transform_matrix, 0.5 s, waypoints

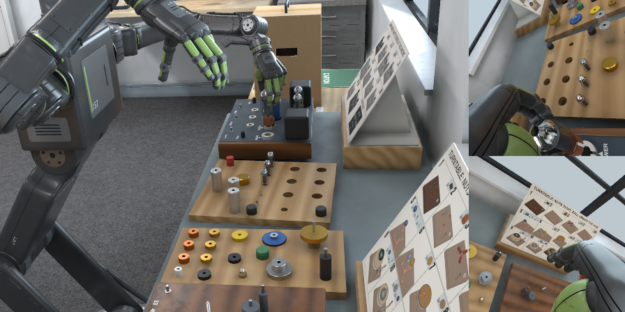R 422 -336 453, 0 0 -100, 97 -26 0, 96, tips 15 -12 123, 21 106 124, 4 106 125, -13 107 122, -28 104 102. L 487 291 185, 0 0 -100, -51 86 0, 33, tips 15 -22 124, 24 -71 125, 5 -69 125, -10 -42 56, -22 -42 51. Base. Camera 650 -1253 735, -16 89 -42, 99 14 -7
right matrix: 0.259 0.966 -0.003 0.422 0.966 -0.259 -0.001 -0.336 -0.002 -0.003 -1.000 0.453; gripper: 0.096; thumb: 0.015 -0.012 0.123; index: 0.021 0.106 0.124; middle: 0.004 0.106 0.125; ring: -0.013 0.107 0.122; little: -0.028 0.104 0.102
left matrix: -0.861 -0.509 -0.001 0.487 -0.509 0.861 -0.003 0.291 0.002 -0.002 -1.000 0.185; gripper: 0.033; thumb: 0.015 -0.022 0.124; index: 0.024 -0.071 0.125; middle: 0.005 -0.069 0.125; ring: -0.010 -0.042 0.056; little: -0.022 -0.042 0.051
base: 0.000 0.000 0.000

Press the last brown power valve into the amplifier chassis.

right matrix: 0.259 0.966 -0.005 0.422 0.966 -0.259 -0.001 -0.337 -0.002 -0.005 -1.000 0.453
left matrix: -0.874 -0.486 -0.002 0.480 -0.486 0.874 -0.002 0.296 0.003 -0.001 -1.000 0.166; gripper: 0.019; thumb: 0.018 -0.052 0.114; index: 0.022 -0.054 0.121; middle: 0.006 -0.055 0.120; ring: -0.011 -0.042 0.056
